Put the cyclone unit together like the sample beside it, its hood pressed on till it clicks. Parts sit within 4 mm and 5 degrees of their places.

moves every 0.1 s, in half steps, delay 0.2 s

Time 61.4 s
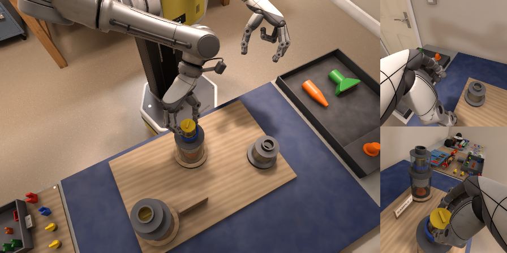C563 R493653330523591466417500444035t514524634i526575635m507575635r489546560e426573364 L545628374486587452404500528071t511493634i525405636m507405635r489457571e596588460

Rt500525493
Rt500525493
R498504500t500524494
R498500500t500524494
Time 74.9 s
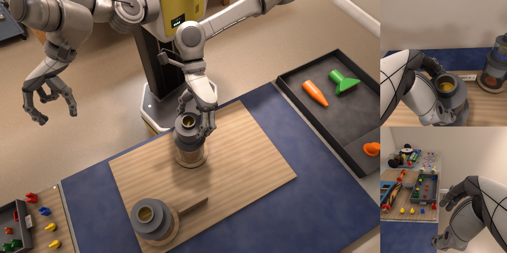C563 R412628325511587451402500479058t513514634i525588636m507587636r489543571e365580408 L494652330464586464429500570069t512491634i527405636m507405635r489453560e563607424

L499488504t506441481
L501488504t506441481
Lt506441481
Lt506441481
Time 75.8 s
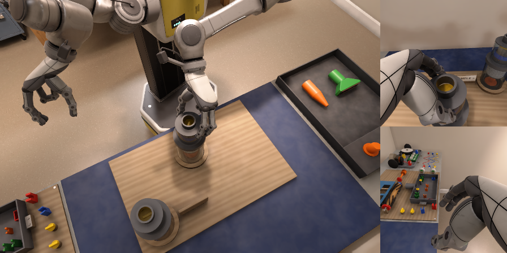C563 R412628325511587451402500479058t513514634i525588636m507587636r489543571e365579408 L494650330465586464429500570069t512491634i526405636m506405635r489453560e563605424

Lt500501500i499500500m499500500
Li499499500m500499500
Li500499500m500499500
Lt500499500i500499500m500499500
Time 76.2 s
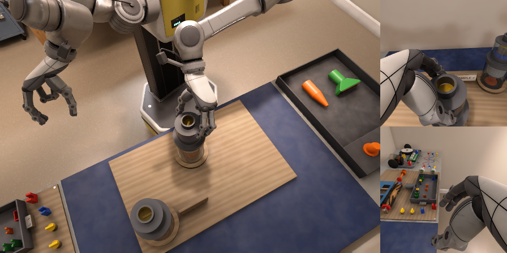C563 R412628325511587451402500479058t513514634i525588636m507587636r489543571e365579408 L494651330465586464429501570073t511494634i526404636m506404635r489453560e562605424

Lt500501499i500497500m500497500
Lt500503499i500492500m500493500r500502503
Lt499506499i500490500m500491500r500503507
Lt499508500i500490499m501490500r500503507
Lt499508500i500493499m501491500r500501506
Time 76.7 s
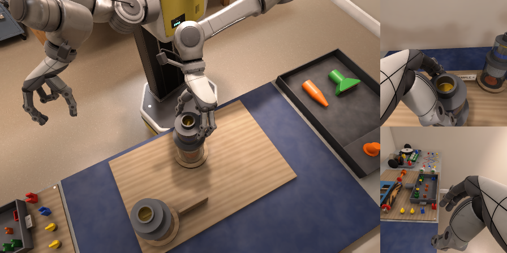C563 R412628325511587451402500479058t513514634i525588636m507587636r489543571e365579408 L494652330465587464429500570079t511495633i526399636m506400635r489454561e562605424

Lr500500504
L501492504m500498500r500500503
L503462508m500501500
L510430511500498500500m500502500
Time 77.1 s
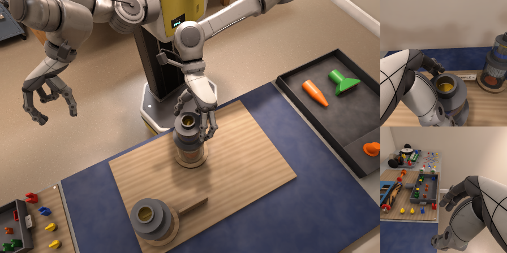C563 R412628325511587451402500479058t513514634i525588636m507587636r489543571e365579408 L494652330465587464429500570100t510505633i526388635m507388635r489456569e562605424

L521416521500494500500m500502500e505448522
L533416534500490500500i500501500m500503500e514444528
L549434550500486500500i500502500e531454536
L565454562500482500500i500502500m500503500
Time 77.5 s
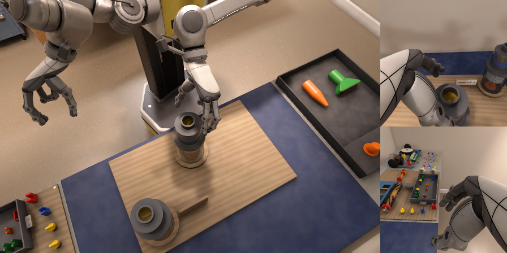C563 R412628325511587451402500479058t513514634i525588636m507587636r489543571e365579408 L496640332466586463427500569100t510505633i526388635m507390635r489456571e564598427

L574468569502478500500i500502500
L576476570502478500500i500502500
L576484570502478500500i500503500e549478548
L576488570502476500500e545478550
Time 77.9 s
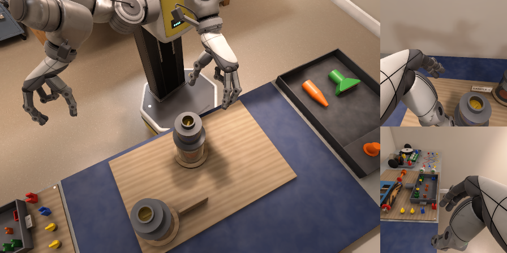C563 R412628325511587451402500479058t513514634i525588636m507587636r489543571e365579408 L509629344470586459419500559097t510505633i526390635m507393635r489456571e573590436

L576490570502476500500e545484550
L576494570502478500500e545490552
L578498570502478500500e546492554
L576504568502480500500e544496555
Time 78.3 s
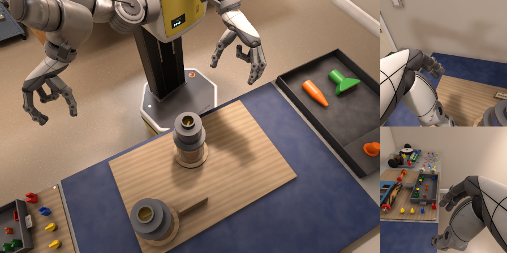C563 R412628325511587451402500479058t513514634i525588636m507587636r489543571e365579408 L526626358477586455410500544095t510505633i526394635m507393635r489456571e585586448

L562512558502484498500
L548516544502488498500
L526512525
hold
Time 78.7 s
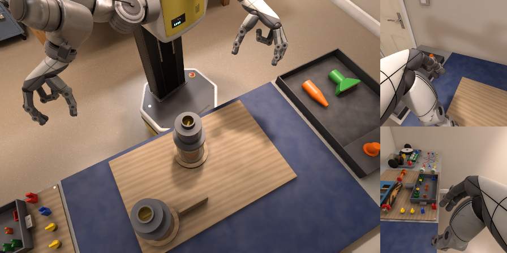C563 R412628325511587451402500479058t513514634i525588636m507587636r489543571e365579408 L541626372484586452405500531095t510505633i526394635m507393635r489456571e594585460

hold
L500500502
hold
hold
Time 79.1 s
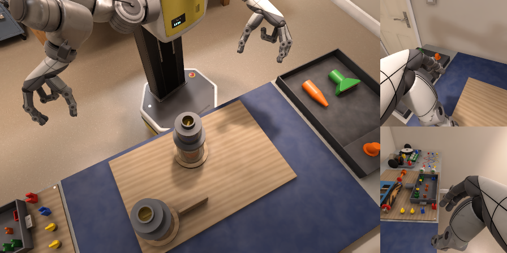C563 R412628325511587451402500479058t513514634i525588636m507587636r489543571e365579408 L545628374486587452404500529095t510505633i526394635m507393635r489456571e596586462

hold
L501498504
hold
hold
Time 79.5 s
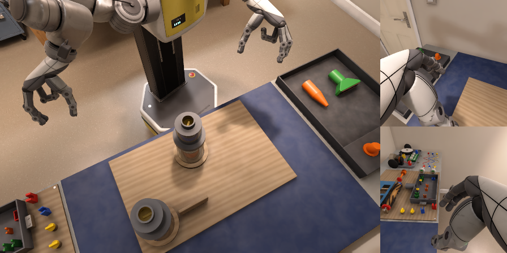C563 R412628325511587451402500479058t513514634i525588636m507587636r489543571e365579408 L545628374486587452404500529095t510505633i526394635m507393635r489456571e596586462

hold
hold
hold
hold
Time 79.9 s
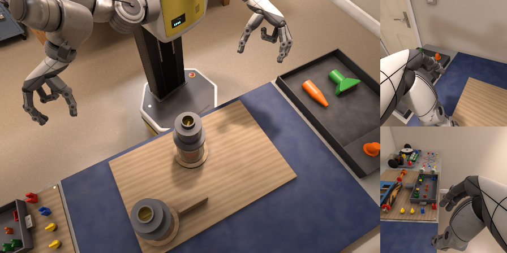C563 R412628325511587451402500479058t513514634i525588636m507587636r489543571e365579408 L545628375486587452404500529095t510505633i526394635m507393635r489456571e597586462

hold
hold
hold
hold
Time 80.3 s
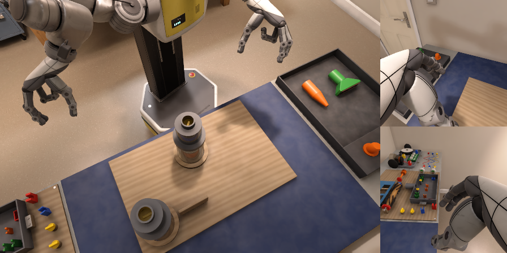C563 R412628325511587451402500479058t513514634i525588636m507587636r489543571e365579408 L545628375486587452404500529095t510505633i526394635m507393635r489456571e597586462

done
